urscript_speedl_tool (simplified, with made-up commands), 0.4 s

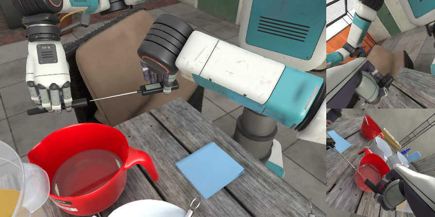R -224 339 419, -14 99 3, 35 7 -94, 10, tips 15 34 122, 23 59 122, 3 59 123, -12 57 119, -28 59 107. L 0 338 492, -3 98 19, 13 19 -97, 19, tips 17 -28 122, 18 -63 123, 4 -62 123, -13 -59 119, -27 -61 108. Camera 525, -1 65 76, 100 1 0

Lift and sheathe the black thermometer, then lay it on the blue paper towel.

right: speedl(in_tool([0.077, 0.006, -0.012, 0.00, 0.00, 0.00]), a=5)
right: rq_move(255)
right: set_thumb([0.000, 0.000, 0.000])
right: set_index([0.000, 0.000, 0.000])
right: set_middle([0.000, 0.000, 0.000])
right: set_ring([0.000, 0.000, 0.000])
right: set_little([0.000, 0.000, 0.000])
left: speedl(in_tool([0.000, 0.000, 0.000, 0.00, 0.00, 0.00]), a=5)
left: rq_move(242)
left: set_thumb([0.000, 0.000, 0.000])
left: set_index([0.000, 0.000, 0.000])
left: set_middle([0.000, 0.000, 0.000])
left: set_ring([0.000, 0.000, 0.000])
left: set_little([0.000, 0.000, 0.000])
